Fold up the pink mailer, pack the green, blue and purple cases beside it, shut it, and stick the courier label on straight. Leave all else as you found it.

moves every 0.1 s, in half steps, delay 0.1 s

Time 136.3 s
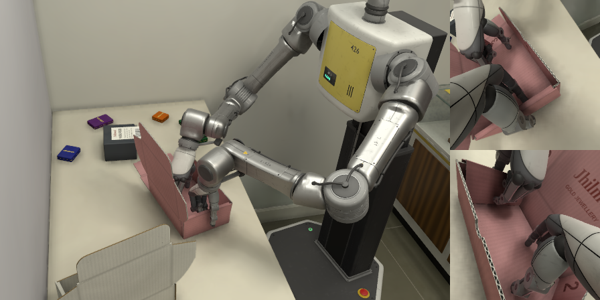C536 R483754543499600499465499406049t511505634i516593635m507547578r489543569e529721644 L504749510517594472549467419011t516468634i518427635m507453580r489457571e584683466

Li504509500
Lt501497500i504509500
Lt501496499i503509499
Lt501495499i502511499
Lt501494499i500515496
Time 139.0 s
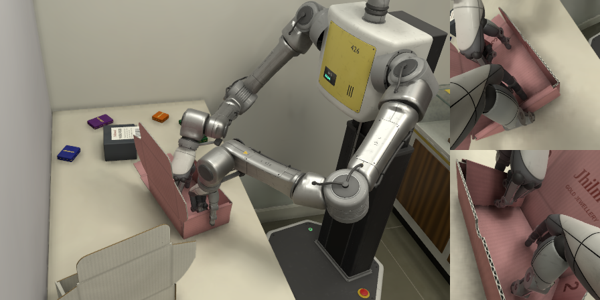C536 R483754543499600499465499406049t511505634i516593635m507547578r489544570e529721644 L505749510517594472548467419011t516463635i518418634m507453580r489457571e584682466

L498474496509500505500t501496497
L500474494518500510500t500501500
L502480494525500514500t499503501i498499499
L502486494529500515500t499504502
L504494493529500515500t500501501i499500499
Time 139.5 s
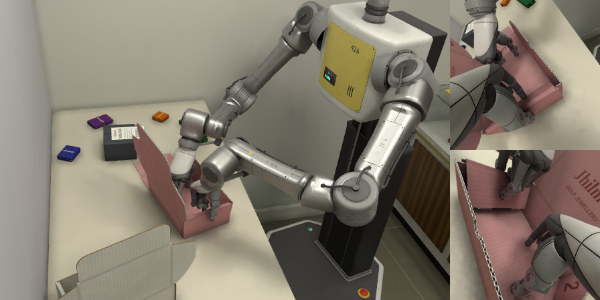C536 R483754543499600499465499406049t511505634i516593635m507547578r489544570e529721644 L504744509512597481550477416011t516463634i517417634m507453580r489457571e589682462

L504500493528500517500t500499500i499500499
L502504494529498518500t500498499i499499499
L504506493531498517500i499498499
L504508493529500515500
L502510494528500517500i500498498
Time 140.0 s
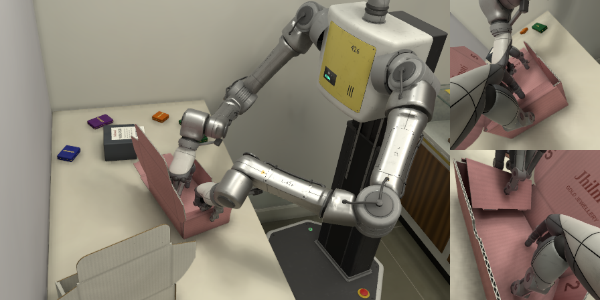C536 R483754543499600499465499406049t511505634i516593635m507547578r489544570e529721644 L505743509494599511551512415014t516463634i515413632m507453580r489457571e602688459

L501506496519500512500i500498498
hold
Li500498499
R503528505 Li500498499
Li500498498
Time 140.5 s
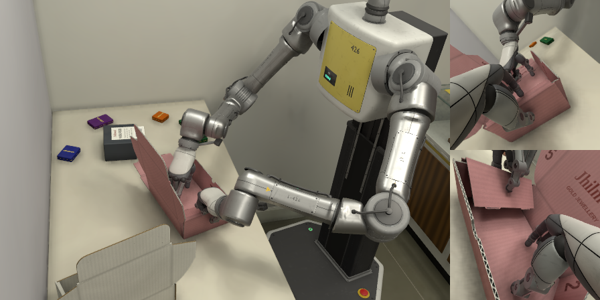C536 R483754543499600499465499406049t511505634i516593635m507547578r489544570e529721644 L505744508486596525549529418015t516463634i514410630m507453580r489457571e607692460

Li500498498
L499502501i500498498
L496504502i500498498
Li500498498
Li500498498
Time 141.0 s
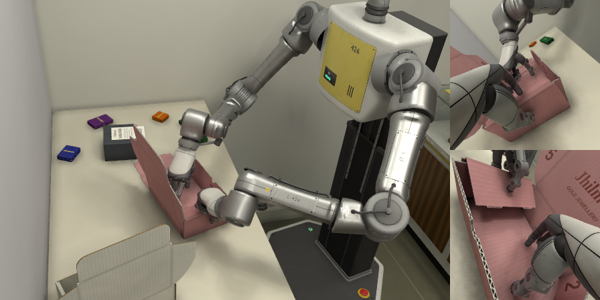C536 R483754543499600499465499406049t511505634i516593635m507547578r489544570e529721644 L505744508486596525549528418017t516463634i515406627m507453580r489457571e606693460

Li500498499
hold
hold
Lt497519500i507507505
Lt499503500
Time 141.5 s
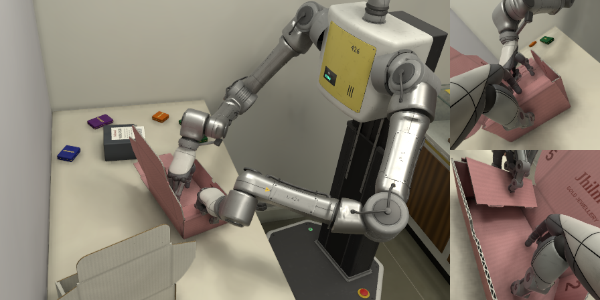C536 R483754543499600499465499406049t511505634i516593635m507547578r489544570e529721644 L505744508486596525549528418018t516464634i515404625m507453580r489457571e606693460

Lt502490499i507508504
Li507508504
Li506509503
Lt501495499i506509503
Lt501493497i505509502
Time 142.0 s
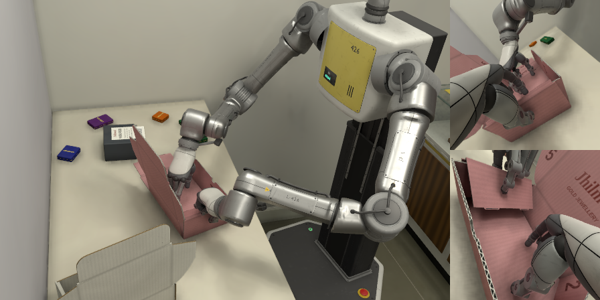C536 R483754543499600499465499406049t511505634i516593635m507547578r489544570e529721644 L504744508486596525549528418013t517461634i525411632m507453580r489457571e606692460

Lt502491496i505510502
Lt502490496i504510502
Lt502488495
Lt502486495i499509501
hold
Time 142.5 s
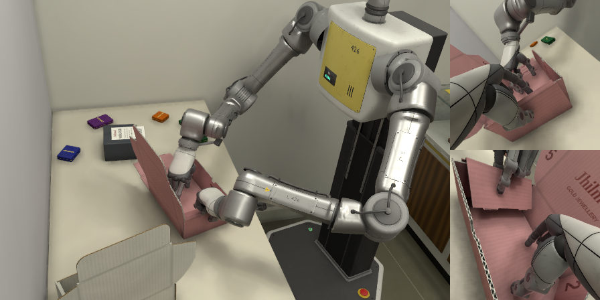C536 R483754543499600499465499406049t511505634i516593635m507547578r489544570e529721644 L504743508486596525550529418009t517459633i534413637m507453580r489457571e606692460

L502506507497502497500t499505501i490500500
L498504511488500492500t499500500i484498499m500500498r500500499
L495502514478500489500t499499500m500500497r500500497
L491500516474498485500t498497499i494500499
L491498519474498485500t497496499m500500497r500499497
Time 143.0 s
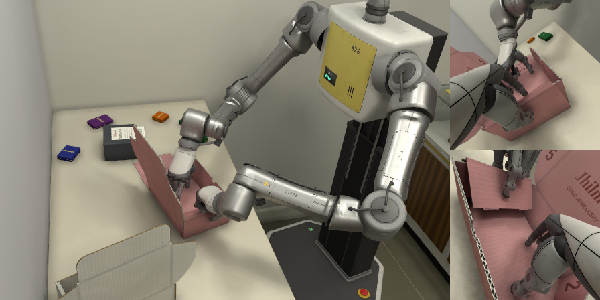C536 R483754543498600500465499406049t511505634i516593635m507547578r489544570e529721644 L504744509490598518551520416014t517462634i519409637m507453578r489456570e604690459

L491498519474498485500t497495498i500503499
L491500519474498485500t497492498i500503500m500500497r500499497
L491500519474498485500t497490497m500500497r500500497
L491498519475498486500t498491498i500499501m500500497r500499497
L494498516484498491500t499491498i500497500m500499498
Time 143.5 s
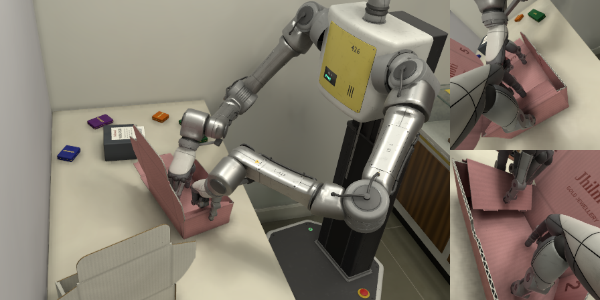C536 R483754543498600499465499406049t511505634i516593635m507547578r489544570e529721644 L503743511505600494554492416020t515469635i518411636m507453574r489455565e593685461

L496500510t499491498i499497500
Lt500490498i499497500m500500501r500501501
L498500506499500499500t500491498i499497500m500500503r500501503
Lt500491498
Lt501492498i500498500m500500503r500501503
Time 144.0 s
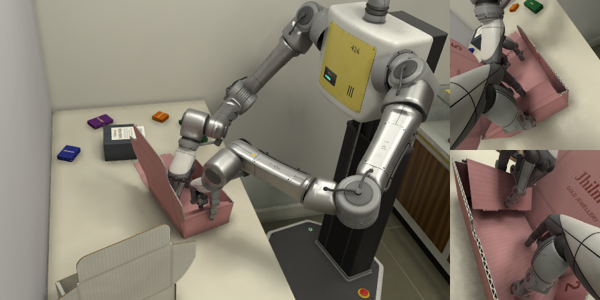C536 R483754543498600499465499406049t511505634i516592635m507547578r489544570e529721644 L503743512509599487554484417025t515472636i517407636m507453573r489455565e589683462

Lt501492498
Lt499487497i501503500m500500502
L496498507494502498500t501472491i503518499m499500500
L496498507490502496500t500471490i503519499m500500498r500499498
L496498507488500495500t499470490m500500497e478486507
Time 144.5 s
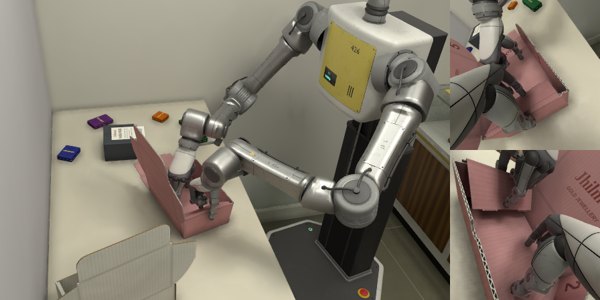C536 R483754543498600499465499406049t511505634i516592635m507547578r489544570e529721644 L503743512510598484554481418023t515471635i518409636m507453576r489456568e589683463

L496498507490500494500t498470489i502517499r500499498
L496500507490502494500t497469489i502519499m500500498
L498502506490502494500t497468488i502520498r500500499
L498506506488502492500t504468489i500522498r500500499
L499508504488504492500t504467488i500523497m500500499r500500499
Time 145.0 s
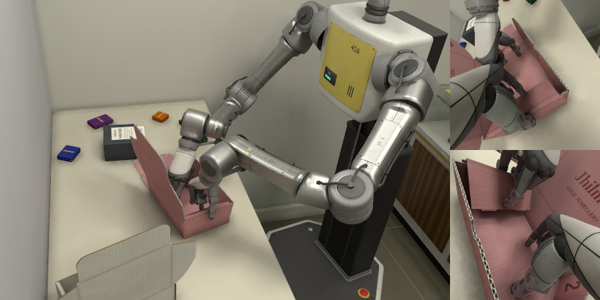C536 R483754543498600499465499406049t511505634i516593635m507547578r489544570e529721644 L503743512513597478553475419023t515470635i519409636m507453573r489455565e585681464

L499510501488504492500t504466487i500524497r500500499
L500514500488502492500t504465487i500525497
L500514497t504463486i501526497m500500499
L502516494490502494500t505462485i502527496r500499499
L502516494491502495500t505461485i502529496
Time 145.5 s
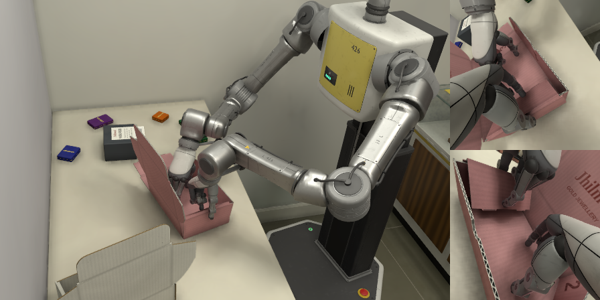C536 R483754543498600500465499406049t511505634i516593635m507547578r489544570e529720644 L503743512514596476551472419023t515471635i517410635m507453572r489455564e583680465

L504518493494502495500t505461484i502530496
L502518491494502495500t505461483i502532495m500499499r500500499
L502518491t505460483i502533495
L504518493491502495500t505460482i503535494
Lt505460482i503536494m500500499
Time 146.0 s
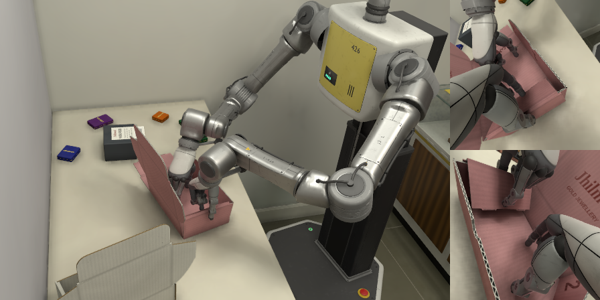C536 R483754543499600500465499406048t511506634i516594635m507547578r489544570e529720644 L503743511513597478549474417021t515468635i517408635m507452570r489454563e585680464

Lt505463484i503533495
Lt504468487i502527497
Lt503474491i501521499m500500501
Lt502480494i501515500m500501502r500500501
L501518496494500495500t501487496i500509500
L499510501500496500500t500495499i500503500m500500499
L496502507509494505500t500501500i500501500r500500499
L492492512513494509500i500499500
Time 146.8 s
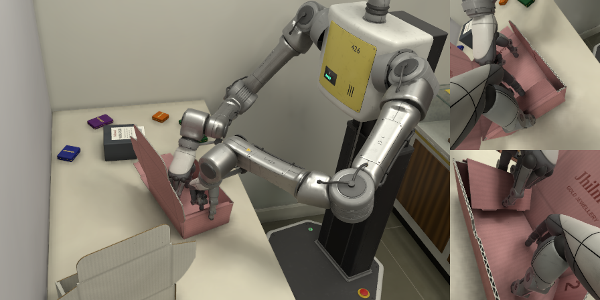C536 R483754543499600500465499406049t511505634i516593635m507547578r489544570e529721644 L503744511512597480550476417022t515468635i516407635m507453571r489454563e586681463

L492486515515496510500i500498500
L494488513510498506500t501496499i500498500
L495492509t501495499i500497500
Lt501493498i500497500
Lt502491498i500498500
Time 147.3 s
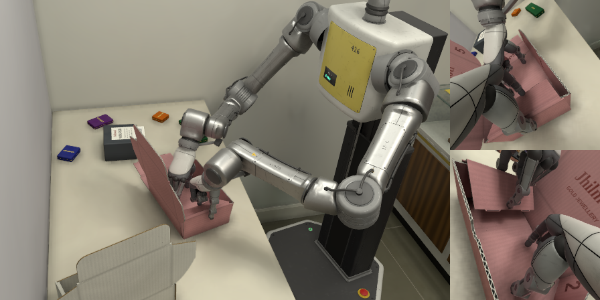C536 R483754543498600499465499406049t511504634i516592635m507547578r489544570e529721644 L502742513506599490554488417032t514477636i516405635m507452570r489454562e590683462

Lt502489498
Lt501493498i500502500m500501510r500502509
L498496506501500501500t501496498i500506500
L500496503506500505500t501498499i500509500
L503496497510502506500t500501499i500511500
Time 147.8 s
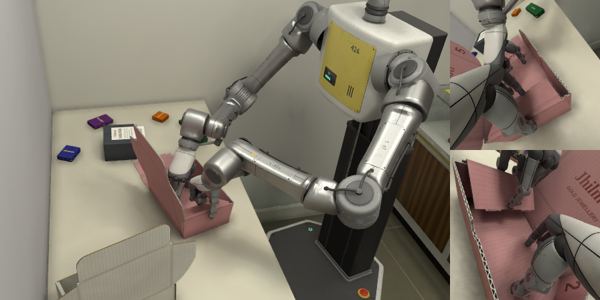C536 R483754543498600499465499406049t511505634i516592635m507547578r489544570e529721644 L502742513506599490554488417032t514478635i516405635m507453578r489457569e590683462

L504496493513504506500t500502499i500511500
L504500490513504506500t501489498i501510500m500500499r500500499
Lt502472493i502523496m500500497r500500497
L501502499501500501500t505457484i505538487m500500496
Lt503467489i504529491r500500497
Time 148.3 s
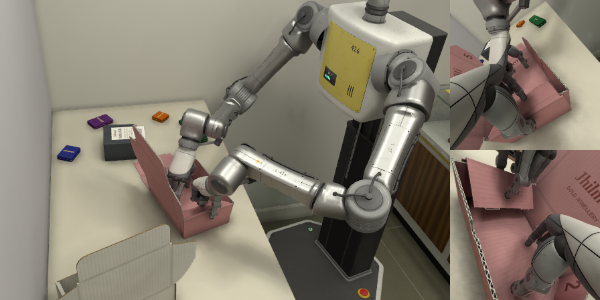C536 R483754543499600500465499406049t511505634i516593635m507547578r489544570e529721644 L503741512500600500552500415019t515473633i517422635m507453578r489456570e595684460

Lt502473492i502520494m500500497r500500497
L499502504500500497500t501481495i500510497m500500497r500500497
R503522505 L497504503499500492500t500490498i499501500m500500497r500499497
R504514504 L496504502502500486500t500493499i499498501m500500497r500499497
R503506503 L496504502503500484500t500495499i499496501m500500497r500499497
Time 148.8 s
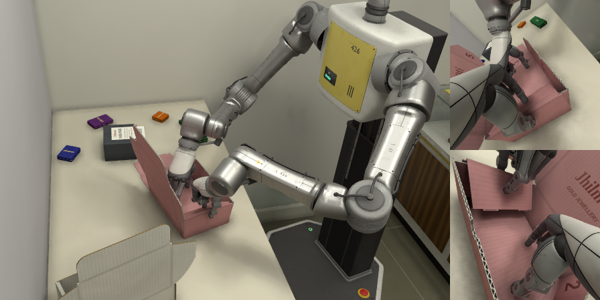C536 R483754543499600500465499406049t511505634i516593635m507547578r489544570e529721644 L503741512502600501553500415014t515471634i518427634m507453573r489456565e595684460

R503496503 L497504500503498484500t500496499i499495501m500499498r500499498
R504470501m500500501 Lt500497499m500499500r500499500
R504442501i500502500m500500502r500500502 Lt500498500i500497501m500500502r500500502
R503424503t500498500i500502500 Lt499500500m500500504r500501504
R503418503r500500501 Lt499500500m500501504r500501504
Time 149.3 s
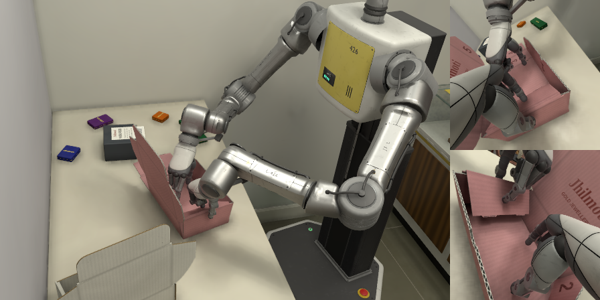C536 R483748543499600500465499407051t511505634i516597635m507547579r489544570e527720644 L503741511511599504553498415018t515471634i517421635m507452571r489455563e591683461

R511424499497502500500t500499500 Li500499500m500500503r500501503
R522438496493506502500 Lm500500503r500501502
R542456495486512507500 Lr500500502
R560472492479516511500 Li500499500m500500502
R570482490477518514500 Lr500500501
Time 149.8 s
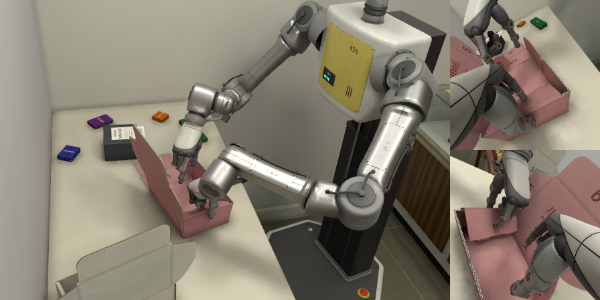C536 R488730542497600494460493409053t511503634i516598635m507547580r489544571e526719643 L502741511511599504553497415019t515472634i517420635m507453577r489456568e591683461

R572486489477518514500
R573488490475520513500 Li500499500m500500501r500500501
R567488490475518513500
R544492493485510508500
hold
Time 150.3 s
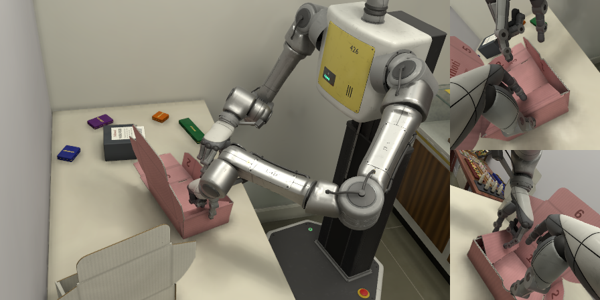C536 R506725539482595474447468422053t511503634i516598635m507547580r489544571e549732644 L503741511511599504553497415020t515472634i517419635m507453578r489456569e591683461

R503502500
R501502501500500500500
hold
Ri500501500
Rt501510502i501510498m499500506r500500501 Lt500499500
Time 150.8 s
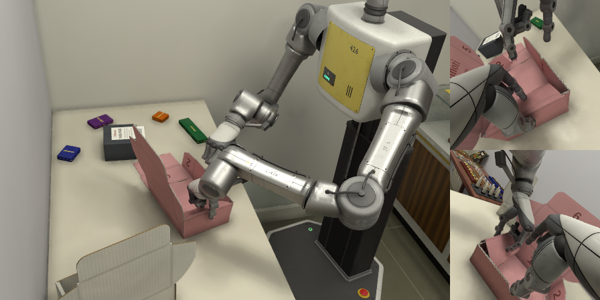C536 R508725538480594472446466423053t511503634i516598635m507547580r489544571e551733643 L503742511511599504553497415020t515472634i517418635m507453578r489456570e591683461

Rt507542501i504527492m498511534r500500519
Rt513571489i508538484m497558554r497525550
Rt517585466i510541475m498605529r493580550
Rt512558469i508526481m500602491r493607511
Rt506527480i505512489m501557474r496581481
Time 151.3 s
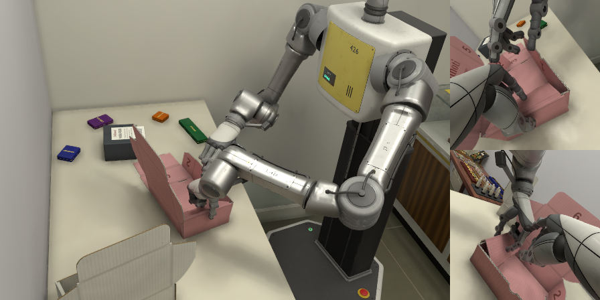C536 R508725538480594472446466423033t520559631i522633623m504583633r487555613e551733643 L503742511511599504553497415021t515473634i517418635m507453578r489456570e591683461

Rt502507493i502505494m501510492r499525487
Rt500498501i497491508m500494505r500502499
Rt498488499i490460527m499450522r501477514
Rt496471493i490423530m500404501r504424510
Rt494456485i496416515m502403460r507401472
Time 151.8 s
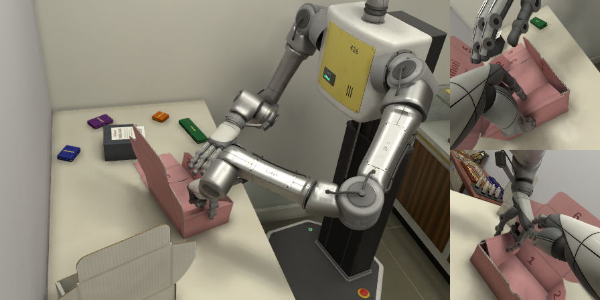C536 R508725538480594472446466423027t529598606i524638620m504644627r482643618e551733643 L503742511511599504553497415021t515473634i517418635m507453578r489456570e591683461

Rt495460484i500445501m503444450r506429445
Rt498480487i501469496m502485470r503475453
Rt500496491i500489497m501497492
Rt500498497i500495498m500500494r500500495
R503500497499502501500t500497498m500499497
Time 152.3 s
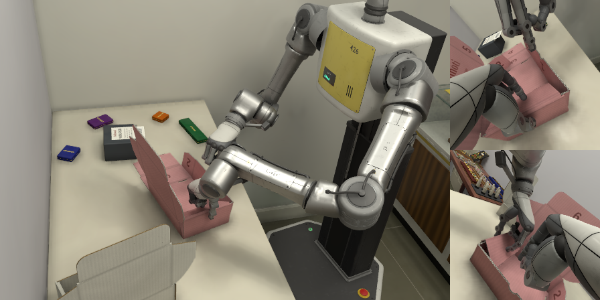C536 R508725538480594472446466423000t523550589i518555636m507547586r489543574e551733643 L503742511511599504553497415021t515473634i517418635m507453578r489456570e591683461

R513506477493506505500i500497499m500500496e502502491
R525512453489510509500i500497499e499500489
R529516440487512512500e497498482 Lt500499500
R529518440485512511500i500499500e494498479
R522516450488508508500e486494480
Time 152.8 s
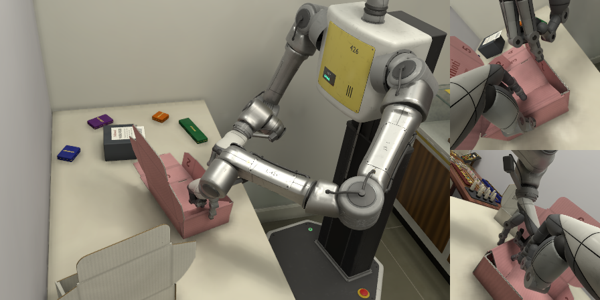C536 R512728529473591467443458429000t522548587i519550633m507547580r489543572e552733640 L503742511511599504553497415021t515473634i517418635m507453578r489456570e591683461

R513514458493504505500i500502501e478490480
R506516466e469486481
R501514472e465484485
R499506486e474488493
hold
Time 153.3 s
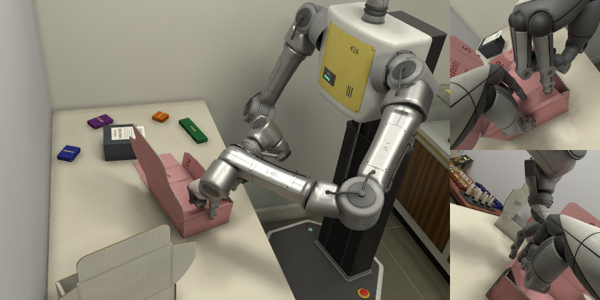C536 R515732517468588464442452434000t522548587i519552634m507547580r489543572e546730635 L503742511511599504553497415021t515473634i517418635m507453578r489456570e591683461

L502498504
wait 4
R500498503
hold
hold
R503506503
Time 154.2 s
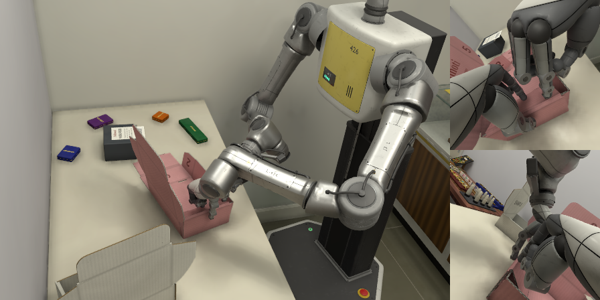C536 R515733516468588464442452434000t522548587i519552635m507547580r489543572e545730635 L503742512511599504553497415021t515473634i517418635m507453578r489456570e591683461

R504512504
R504512504
R503508503
R500508503
R500508503
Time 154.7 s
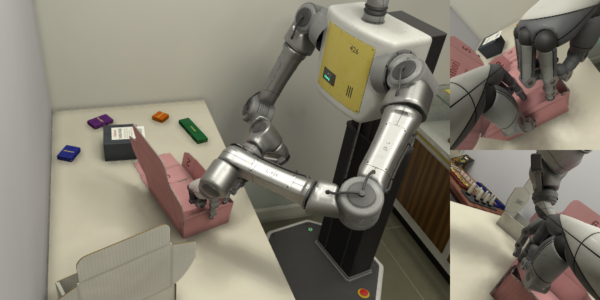C536 R515735517468587464442452434000t522548587i519552635m507547580r489543572e546730636 L503742512511599504553497415021t515473634i517418635m507453578r489456570e591683461

R500508506
R499510504500500500500
R499512504
R498514506500500500500i500498499
R496516504
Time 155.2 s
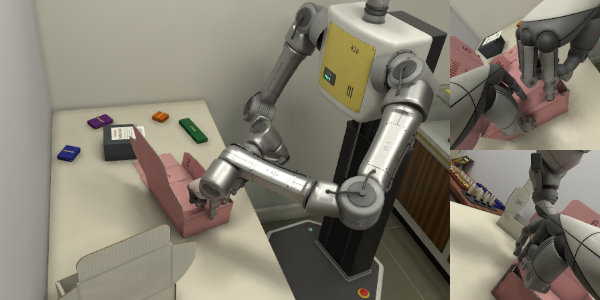C536 R515736517468587463443451434000t522548587i519553635m507547580r489543572e547731636 L503741512511599504553497415021t515473634i517418635m507453578r489456570e591683461

R495518506
Ri500497499
R495518503
Ri500496499
Ri500496499
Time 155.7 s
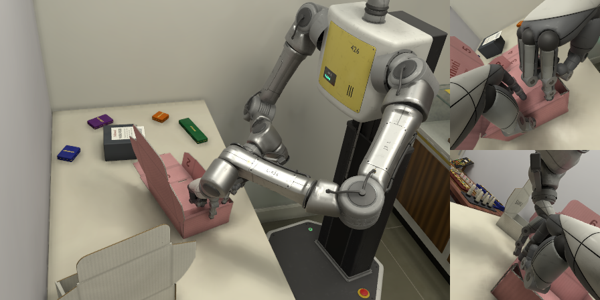C536 R515736518467586462443450435000t522548587i518555635m507547580r489543572e547731637 L503741512511599504553497415021t515472634i516417635m507453578r489456570e591683461

Ri500495498
R496520502i501494498
R496522502
R496524502
R494526500i501493497
R494528500i501492497
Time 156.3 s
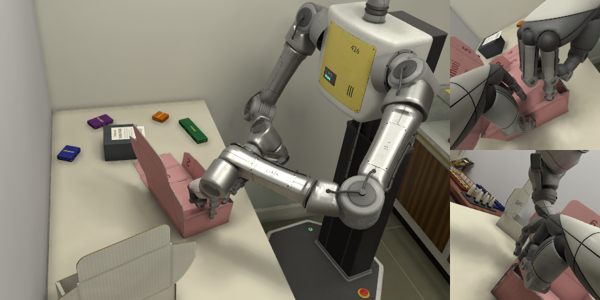C536 R515736517467586461443449435000t522548587i518554635m507547580r489543572e547731637 L503741512511599504553497415021t515472634i516417635m507453578r489456570e591683461

R495530503
hold
R493530502i501493498
Ri501492497
Ri501491497
R493528502i501490497
R494520500
R496512502i502489496
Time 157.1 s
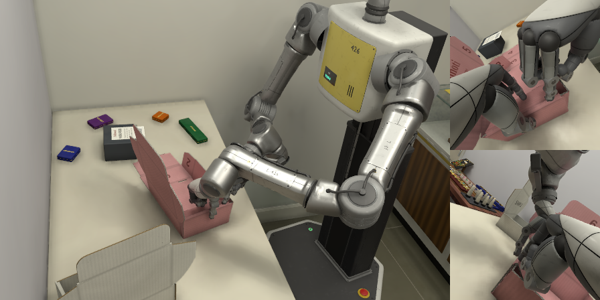C536 R515736517467586461444449435000t522548587i518554635m507547580r489543572e548731637 L503741512511599504553497415021t515473634i516417635m507453578r489456570e591683461

R497504500
R500492503e488494495
R506476511e487492499
R510462522501500499500i501494497e488494505
R496460550505502494500i500501500e480492520
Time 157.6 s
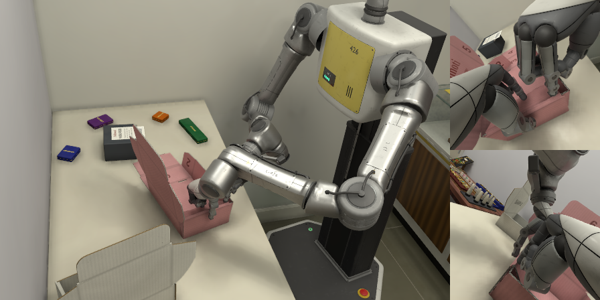C536 R515734518468587463443451434000t522547587i520546633m507547580r489543572e546730637 L503742511511599504553497415021t515473634i517418635m507453578r489456570e591683461

R478466574511506491500i499504501e471488536
R465470584513508488500i499508503
R460476585515510486500
R456482576512516487500
R453488565511522488500e482488514
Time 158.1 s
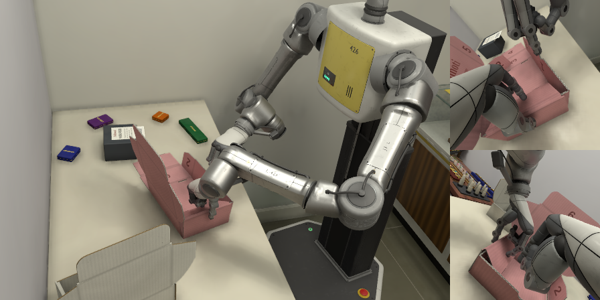C536 R510726534473592471436461434000t522547587i519550634m507547580r489543572e540728646 L503741512511599504553497415021t515473634i517418635m507453578r489456570e591683461

R451496555511528488500e484490500
R448500547509532487500e489494488
R447500544509534487500e490496481
R447500544508534488500e488494481
R447502544509534490500
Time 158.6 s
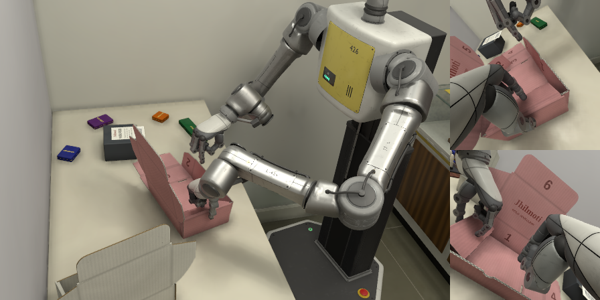C536 R496725551481597486416477450000t522547587i519552634m507547580r489543572e537726646 L503741512511599504553497415021t515473634i517418635m507453578r489456570e591683461

R452502543509532490500
R472500526505520494500
R491498508
hold
R501498501
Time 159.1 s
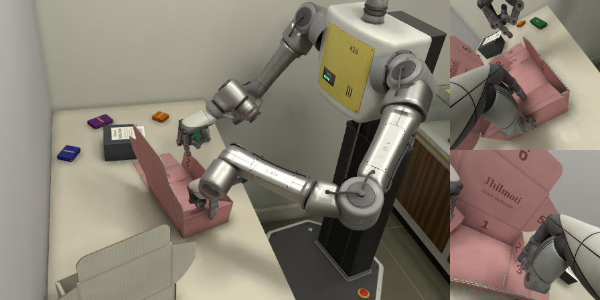C536 R486725559487599495406486468000t522547587i519552634m507547580r489543572e535725643 L503741512511599504553497415021t515473634i517418635m507453578r489456570e591683461

Ri500498500
Rt499500511i498513503m500502505r500500501
Rt495487534i498543503m498515525r499503515
Rt489458544i501570491m498551540r498529543
Rt486428524i505569478m500584526r497576543
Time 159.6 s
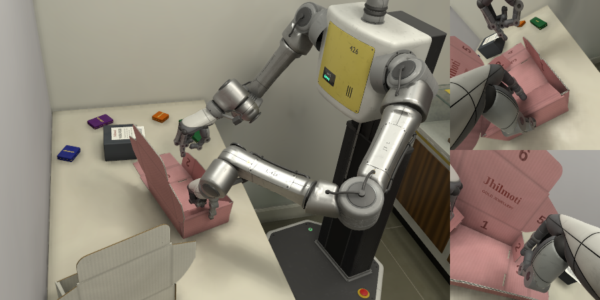C536 R486725559486599495406486468011t519541612i517582638m506555599r488544583e535725643 L503741512511599504553497415021t515473634i517418635m507453578r489456570e591683461

Rt489429494i508546475m502572506r500590517
Rt495457484r502562494
Rt498482488i503508493m501516492r503524490
Rr501510493
Rt500496495
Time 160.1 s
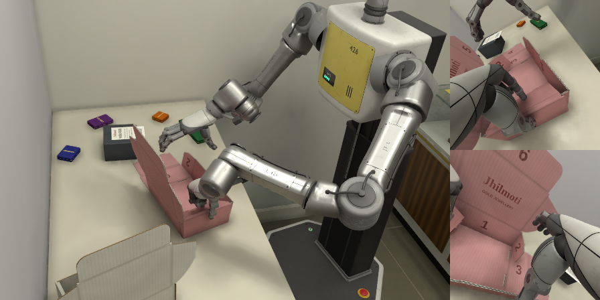C536 R486725559486599495406486468104t506463618i525642612m507640614r489638612e535725643 L503741512511599504553497415021t515473634i517418635m507453578r489456570e591683461

Rt500498497
Rt500502502i500499501m500500501r500501500
R492514509494496500500t501509509i500496504m500496504r500497504
R480536520487490499500i500492508m500493508r500493508
R472548529483486498500t501508506i500490509m500490509r500490509
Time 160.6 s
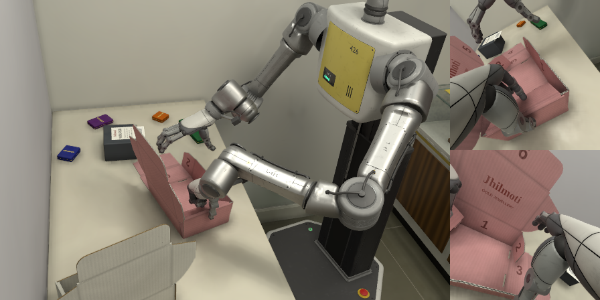C536 R485728560487599492407485466104t506467622i525640614m507640615r489641611e535725645 L503742512511599504553497415021t515473634i517418635m507453578r489456570e591683461

R469550529482486500500t501506503i500489509m500490509r500489509
R479536521486490501500i500495505m500495505r500495504
Ri500495504m500495504r500495504
R500502503t500501500i500496503m500496503r500496503
hold
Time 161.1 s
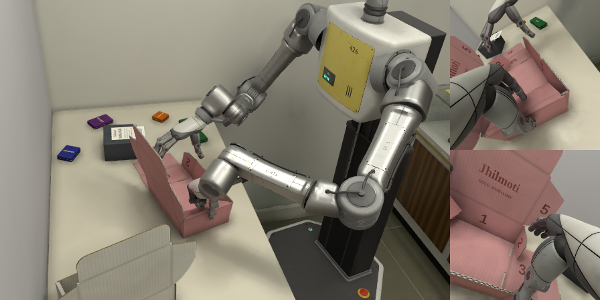C536 R479736564488597481410481460104t507475626i525628625m507628626r489629621e540727659 L503741512511599504553497415021t515473634i517418635m507453578r489456570e591683461

Rt500501500
Rt499500500i500498501m500498500
Rt500501500i501500500m500499500
Ri500501500m500501500
Rm500501500
hold
hold
Ri500499500
hold
R503500500
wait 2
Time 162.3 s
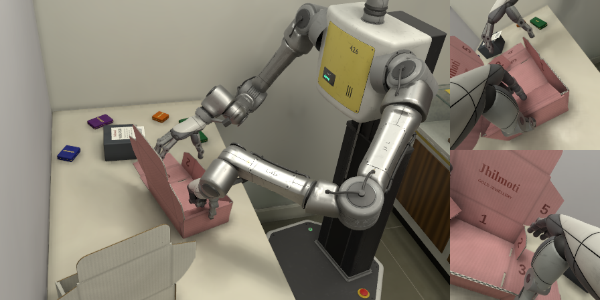C536 R479737564488597481410481461104t507477626i525625627m507626627r489626623e541727659 L503741512511599504553497415021t515473634i517418635m507453578r489456570e591683461

R496510496498500506500
R491524492495504512500e514506502
R496522489496514507500e520512480
R505516486499524501500
R507512483501528499500
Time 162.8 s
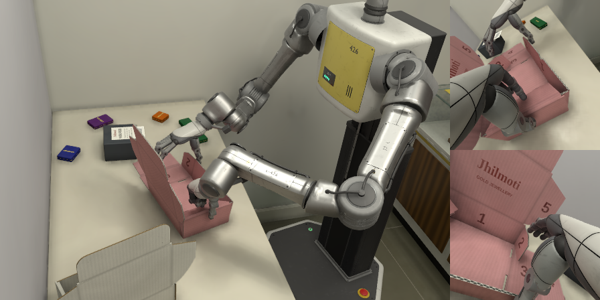C536 R478740563483596479409476465104t507477626i525625627m507626627r489626623e544728658 L503741512511599504553497415021t515473634i517418635m507453578r489456570e591683461

R510510482503530497500
R512504484503530497500
R513502485504530496500e497500449
R512502487504530496500e478490459
R510502485502530494500e472486462
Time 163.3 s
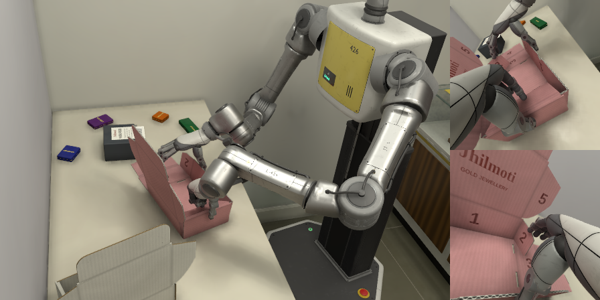C536 R480743558481597486402480491104t507476626i525626626m507626627r489626623e548732643 L503741512511599504553497415021t515473634i516418635m507453578r489456570e591683461

R511502488501528493500e475486462
R509504490502526494500t500501500e489492458
R508504491504524493500i499497501e500496452
R508504491502522491500i499496501e504496453
R505504494501514493500i499496502m500498501
